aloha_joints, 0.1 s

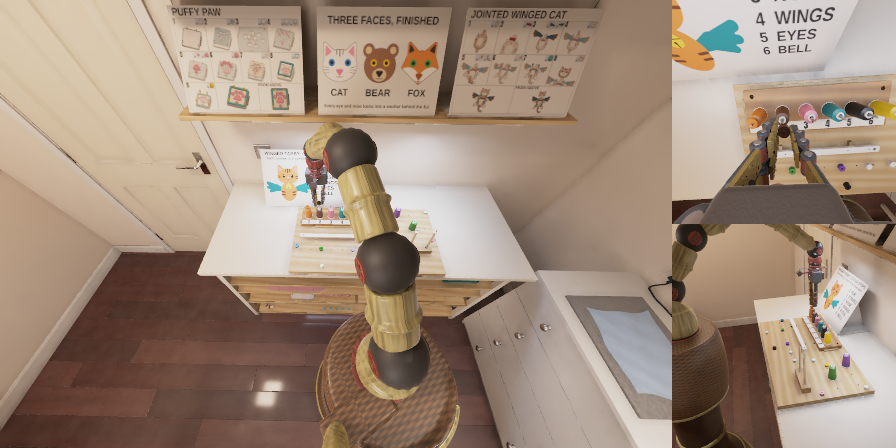R joints 12 36 21 70 0 54 20, 717 -147 1033, -1 0 -100, -53 -84 1, 18. Torso joints 328. Base. Camera 46 152 1812, 52 -30 -80, -50 -87 0
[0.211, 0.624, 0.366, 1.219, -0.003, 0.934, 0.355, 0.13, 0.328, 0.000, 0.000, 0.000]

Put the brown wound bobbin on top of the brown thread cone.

[0.211, 0.636, 0.365, 1.210, -0.005, 0.927, 0.339, 0.00, 0.328, 0.000, 0.000, 0.000]
